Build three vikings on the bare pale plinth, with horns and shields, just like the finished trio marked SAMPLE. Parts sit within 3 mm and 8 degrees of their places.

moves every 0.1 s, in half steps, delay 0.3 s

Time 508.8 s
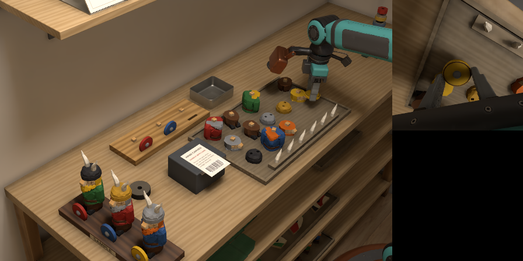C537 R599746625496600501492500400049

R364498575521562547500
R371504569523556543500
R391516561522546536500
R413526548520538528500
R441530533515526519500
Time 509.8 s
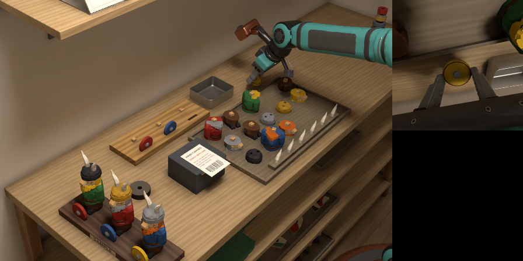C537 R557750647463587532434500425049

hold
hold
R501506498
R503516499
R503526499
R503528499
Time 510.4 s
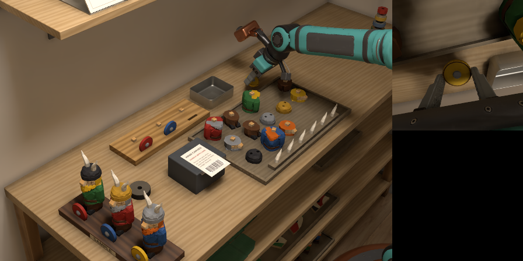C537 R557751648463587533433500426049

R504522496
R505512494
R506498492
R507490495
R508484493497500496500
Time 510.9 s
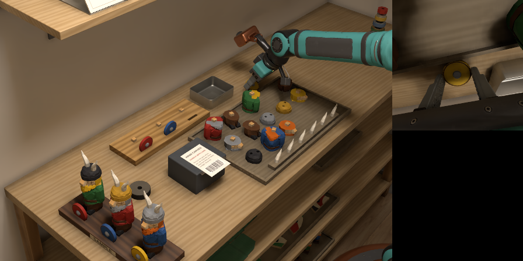C537 R557756648463587533433500426049

R509484491491500491500
R513486488483500480500
R513490487474500471500
R513496487467500463500
R513498487463500459500
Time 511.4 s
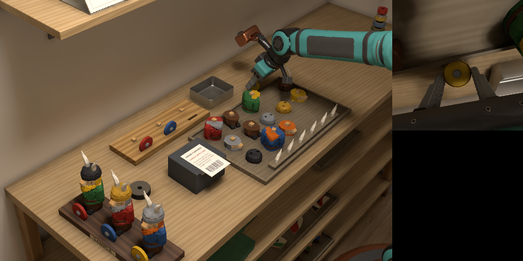C537 R559754646466589530433500426049

R513500488462500456500
R512500490462500456500
R509500491467500463500
R507500495472500470500
R504504496483500480500
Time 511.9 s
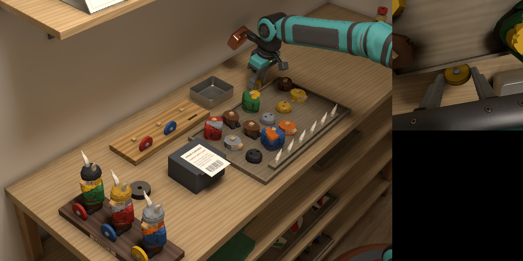C537 R561754644493600507433500426049

R504508497
R501512498499500497500
R501514498
R500506500503500504500
R497494501501500503496
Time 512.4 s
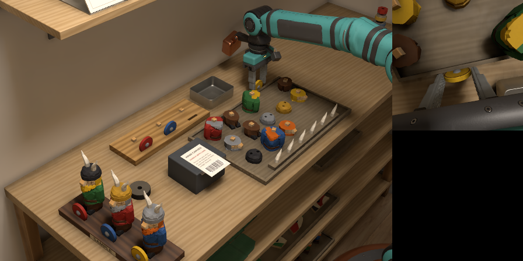C537 R562754643506600494433500426049

R494480499501500503509
R488466492
R473446478502500501497
R455428461502500501509
R430422440
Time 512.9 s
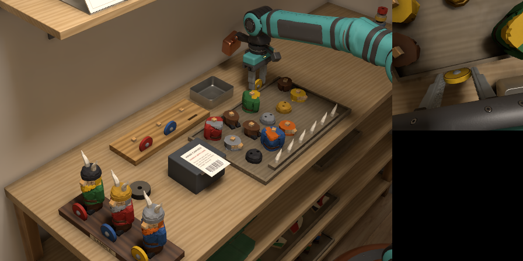C537 R561753644505600495433500426049

R407430422
R385448404500498500500
R373468393
R365484389499498502500
R364496387
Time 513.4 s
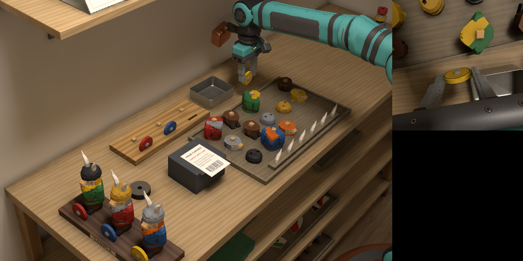C537 R547740632505600496433501426049

R367510390
R376522395501500503500
R393536410
R414544427
R440542450
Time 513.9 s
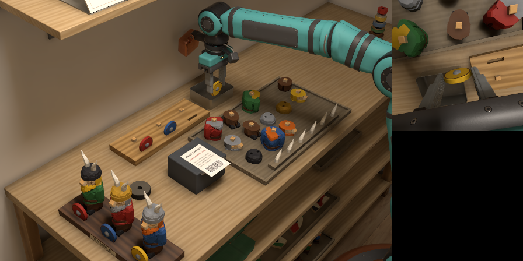C537 R519739610505600497434501425049

R464534469499498502500
R483520485
R495508493
hold
R503498499
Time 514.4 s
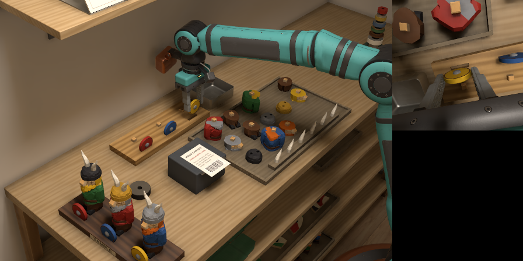C537 R507747600504600497434501425049

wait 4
R504496502
hold
hold
R504496500
hold
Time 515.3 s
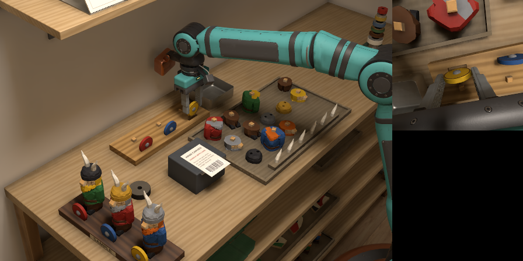C537 R506748599504600497435500424049

hold
R503502499496502498500
R503506499496502496500
R503510499496502496500
R503508499
R503508499
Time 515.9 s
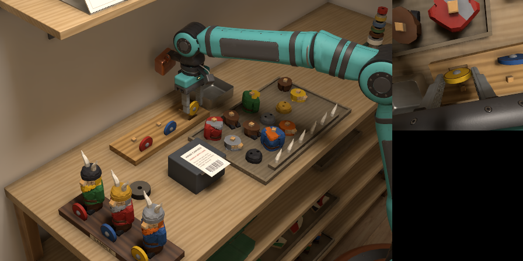C537 R507748599505600496434500425049

R503508499
R502508501
R502506501
hold
hold
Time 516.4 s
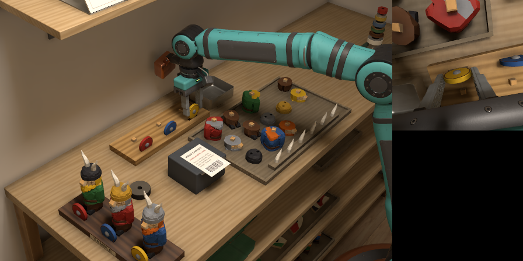C537 R507750599506600495434500425049

hold
R503502499500500500490
R503504499
R503506499
R503504499
hold
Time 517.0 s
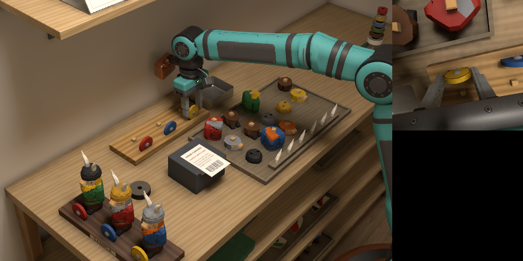C537 R507751599506600495434500425048

R503500499500500500512
hold
hold
hold
R504494502
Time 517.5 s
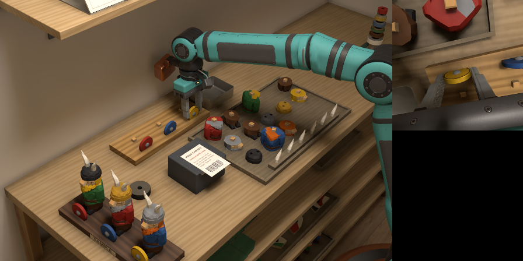C537 R507752599506600495434500425059

R504484500
R505468498500504500500
R514444489500514500500
R524424479501528503500
R543418463501546503500
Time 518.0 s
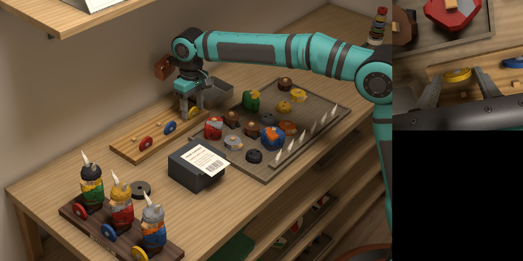C537 R507751599507600495434500425060

R560426452503564504468
R577450445504584502500
R590470442505600503500
R599486447506612501500
R605494457506618501500
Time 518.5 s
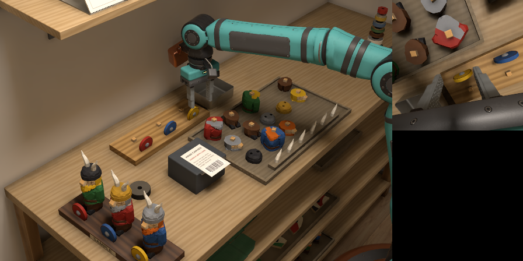C537 R515737592503600494413500451034

R612502469504618500500
R613508481505614498500
R608520490505602498500
R596530497504586497500
R576534500504566497500
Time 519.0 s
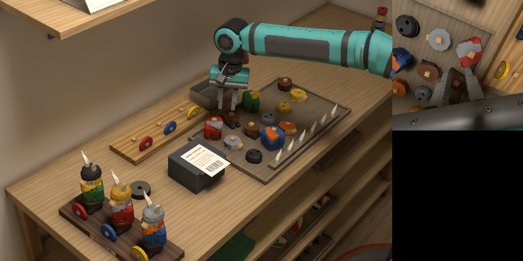C537 R536737584499600498404499529028

R557530502502548496500
R536518500501528498500
R518508500
hold
hold
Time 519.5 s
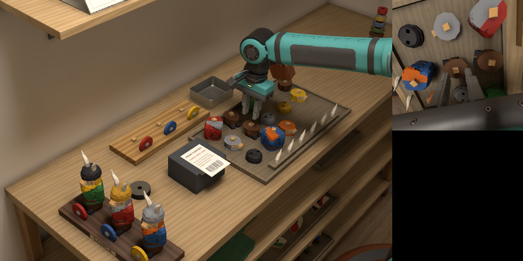C537 R551743584500600500428500570028

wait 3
R501498498
hold
hold
R501506498
R499516497
R499526497
R498530499
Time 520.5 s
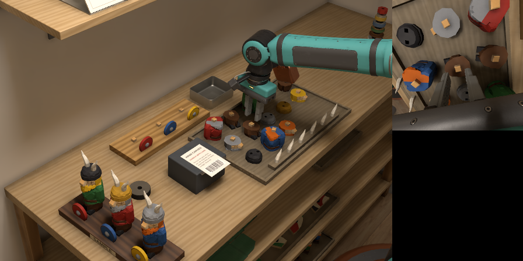C537 R551743584500600500429500571028

R500528500
R500522500
R503516499
R503510499
hold
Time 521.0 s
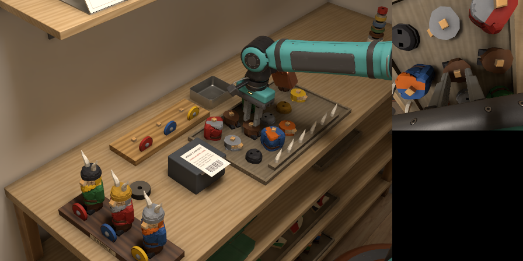C537 R551749584500600500429500571028

hold
hold
R501498498500500500472
hold
hold
hold
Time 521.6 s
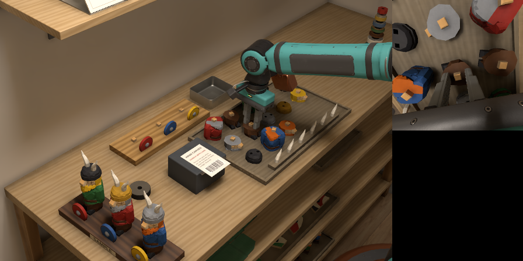C537 R551751584500600500429500571027

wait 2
R503486499
R500470500
R494444499
R482422495
R458406490
R431400485500498500500
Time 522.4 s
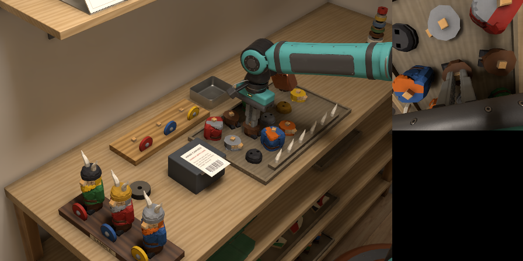C537 R551748584500600500429500571011

R395412481
R367430475500496500500
R344456471
R330476468499496502500
R327490466499496502500
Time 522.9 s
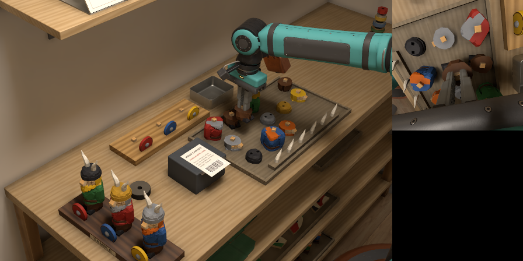C537 R539731581500600501429500570011

R324496467499496502500
R324500467499496502500
R326504468499496502500
R332516469499496502500
R343528470
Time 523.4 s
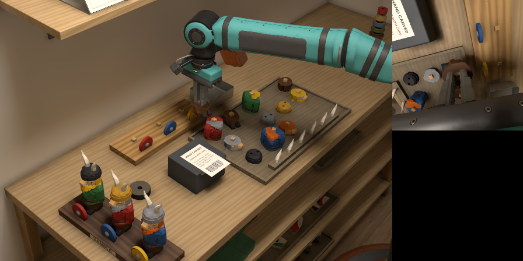C537 R504726575501600501427500568011

R365546474
R390558478499498502500
R426564487
R454562490
R478552495
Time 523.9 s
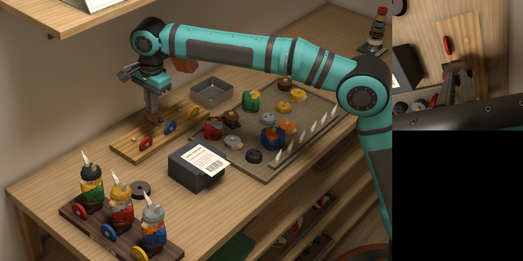C537 R472732569500600500425500567011

R492538498
R500522500
hold
hold
hold
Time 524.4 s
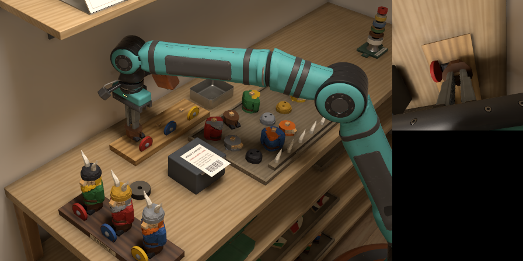C537 R463743568500600500425500566011

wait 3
R504496502
hold
hold
R504498500
R504500500502498501500
R504502500
R503502499
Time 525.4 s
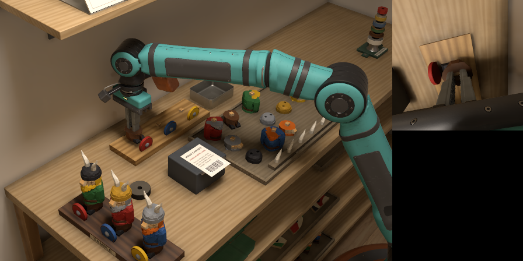C537 R463744568500600500425500566011

R503504499
R503504499
R503504499
hold
hold
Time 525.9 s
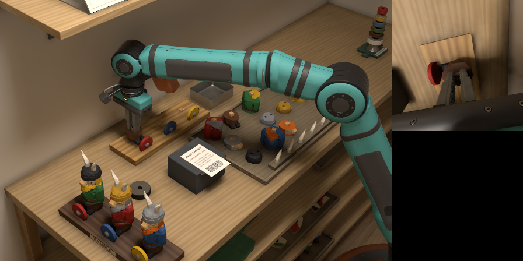C537 R463745568500600501424499565011

R504496502
R504488502
R504484502
R503484499
hold
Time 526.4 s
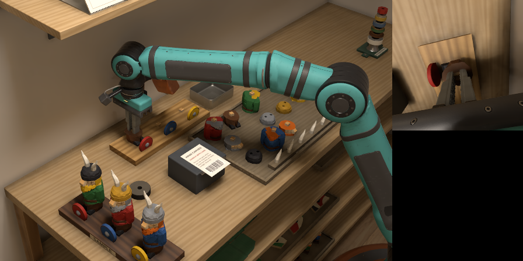C537 R463746568500600501424499565011

hold
hold
hold
R504498502
hold
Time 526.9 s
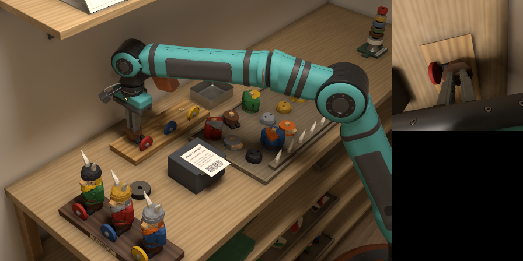C537 R463744568500600501424499565011

R504502502
R503502499
R503504499
R503504499
R503504499
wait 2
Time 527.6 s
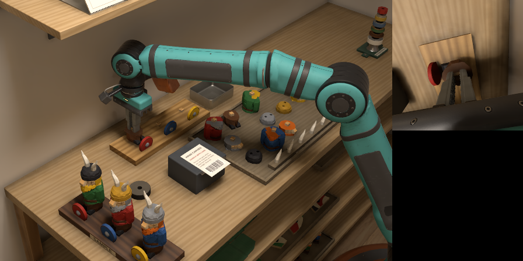C537 R464746568500600501424499565011

R502500501
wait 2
R504500500
R504504500
R503506499
R502504501
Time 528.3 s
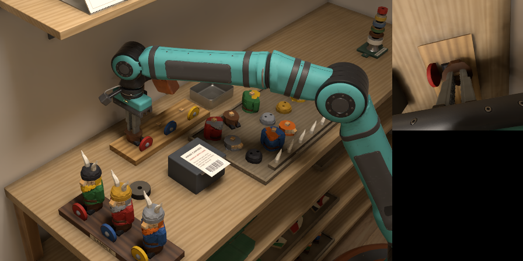C537 R463746568500600501424499565011

R502502501
R503498499500502500516
R503498499
hold
hold
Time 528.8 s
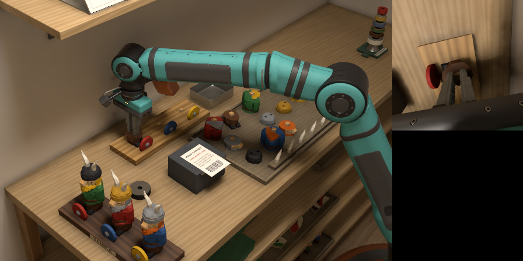C537 R463748568500600501424499565011

R504494502
R510486503
R519472507
R540458514499504502500
R564448524499508502500
R596454535500512500500
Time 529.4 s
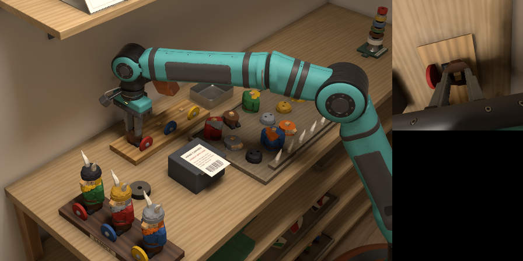C537 R464747568500600501425499566027

R622468546500514500500
R644482557500518500500
R657490561500520500500
R667496564501522498500
R667498564501522498500
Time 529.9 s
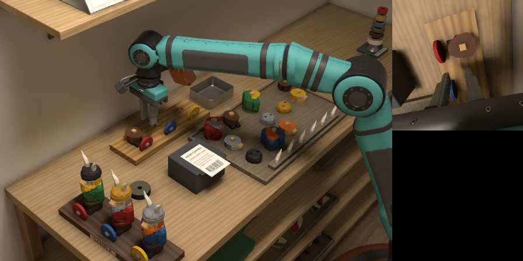C537 R480740574499600500429499571027

R668498562501522498500
R663498562500522500500
R651506556501518498500
R631514551501516498500
R602520538501512498500
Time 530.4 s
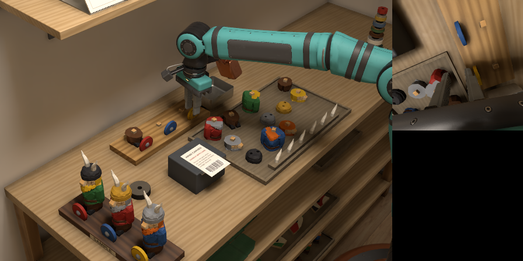C537 R513739587499600500441499581027

R573520528
R546512516501506498500
hold
hold
R503498499500500500500
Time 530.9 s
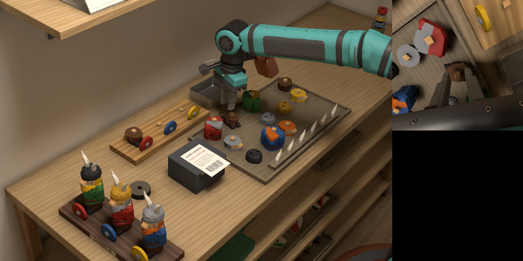C537 R535742596499600500449499586027

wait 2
R502506501
R500516500
R500526500
R501530498
R503528499
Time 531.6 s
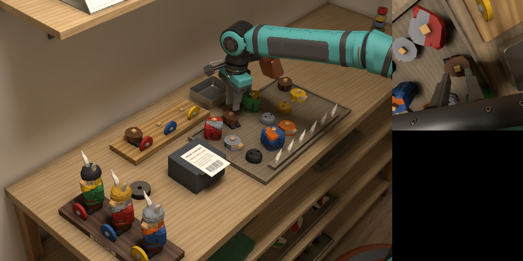C537 R537744597500600500450500587027

R503522499
R503516499
R501510498
hold
hold
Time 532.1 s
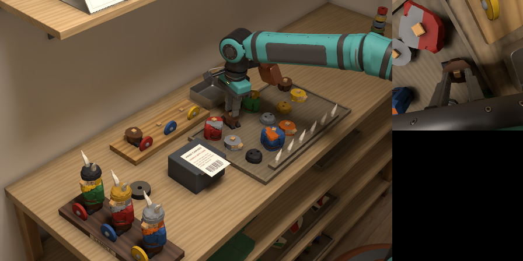C537 R537750597500600500450500587027

R503498499500500500473
hold
hold
hold
hold
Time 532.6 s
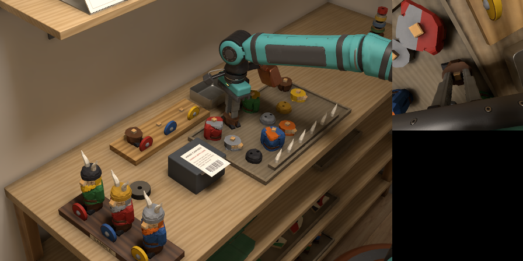C537 R537751597500600500450500587011

hold
R494486504500498500500
R485472508
R463450520500494500500
R443432529500492500500
R412416541500486500500
R388414544500484500500
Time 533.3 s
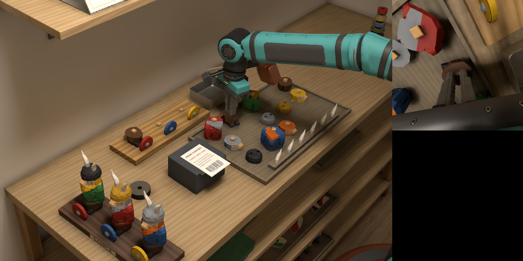C537 R534747598500600500449500586011

R367426533500480500500
R355446516499476502500
R353474484501474503500
R358500457501474503500
R371526432501478503500
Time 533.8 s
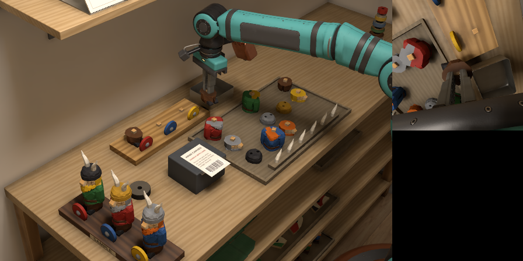C537 R512732605501600500439500579011

R388542421502480501500
R413552425499484502500
R434552435499488502500
R460544455499492502500
R478534473
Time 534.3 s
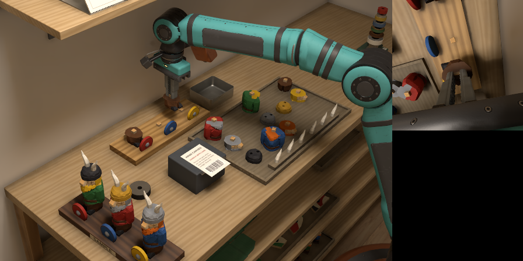C537 R486737593500600501427500569011

hold
R500506496
hold
hold
R502500501
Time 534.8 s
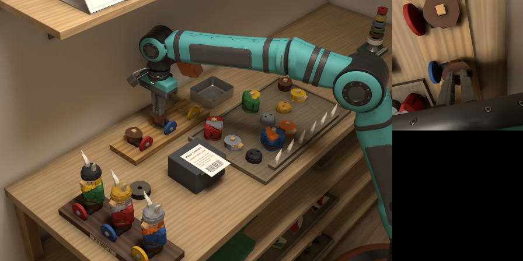C537 R481744587500600501425499566011

R502502501
R502504501
R502504501
R503504499
R503502499
R503502499
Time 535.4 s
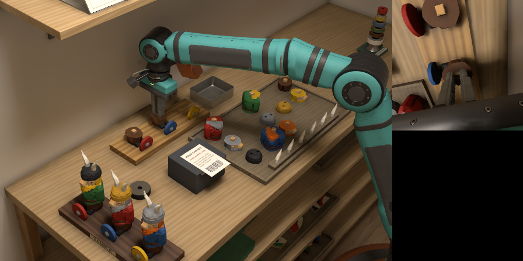C537 R481745588500600501425499566011

R502502501
hold
hold
hold
R503502499
